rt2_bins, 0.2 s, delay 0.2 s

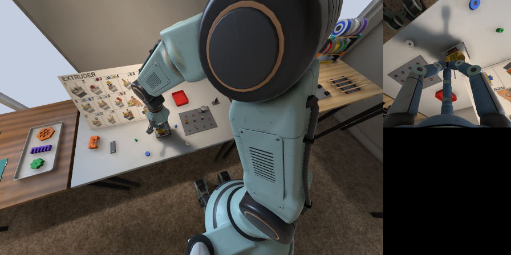R 374 232 906, 1 0 -100, 86 51 1, 6, tips 0 -11 147, 9 6 146, -9 6 147. Base. Head -17 61. Camera 38 190 1450, 46 -14 -88, -30 -95 0

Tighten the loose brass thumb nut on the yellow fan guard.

0 128 128 128 127 129 220 245 128 128 128 128 128 128 128 128 128 128 128 128 128 128
